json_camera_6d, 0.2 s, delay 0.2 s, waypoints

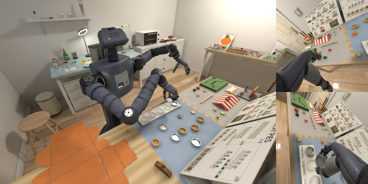R 226 47 828, 2 82 57, 98 8 -16, 42, tips 15 19 125, 24 75 126, 6 76 125, -10 40 63, -21 40 57. L 374 -170 1014, 3 82 57, -88 -25 40, 96, tips 15 12 123, 21 -106 124, 4 -106 125, -13 -107 122, -28 -104 102. Base. Camera 621, -3 -82 -57
{"right": {"position": [0.226, 0.047, 0.828], "rotation": [0.172, -0.568, 0.805, 0.985, 0.079, -0.155], "gripper": 0.042, "thumb": [0.015, 0.019, 0.125], "index": [0.024, 0.075, 0.126], "middle": [0.006, 0.076, 0.125], "ring": [-0.010, 0.040, 0.063], "little": [-0.021, 0.040, 0.057]}, "left": {"position": [0.374, -0.170, 1.014], "rotation": [-0.473, 0.514, -0.715, -0.881, -0.252, 0.401], "gripper": 0.096, "thumb": [0.015, 0.012, 0.123], "index": [0.021, -0.106, 0.124], "middle": [0.004, -0.106, 0.125], "ring": [-0.013, -0.107, 0.122], "little": [-0.028, -0.104, 0.102]}, "base": [0.000, 0.000, 0.000]}

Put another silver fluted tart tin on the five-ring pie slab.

{"right": {"position": [0.226, 0.054, 0.832], "rotation": [0.172, -0.568, 0.805, 0.985, 0.079, -0.155], "gripper": 0.038, "thumb": [0.015, 0.021, 0.124], "index": [0.024, 0.073, 0.125], "middle": [0.006, 0.075, 0.126], "ring": [-0.010, 0.041, 0.064], "little": [-0.021, 0.040, 0.057]}, "left": {"position": [0.374, -0.170, 1.013], "rotation": [-0.473, 0.514, -0.715, -0.880, -0.252, 0.402], "gripper": 0.096, "thumb": [0.015, 0.012, 0.123], "index": [0.021, -0.106, 0.124], "middle": [0.004, -0.106, 0.125], "ring": [-0.013, -0.107, 0.122], "little": [-0.028, -0.104, 0.102]}, "base": [0.000, 0.000, 0.000]}
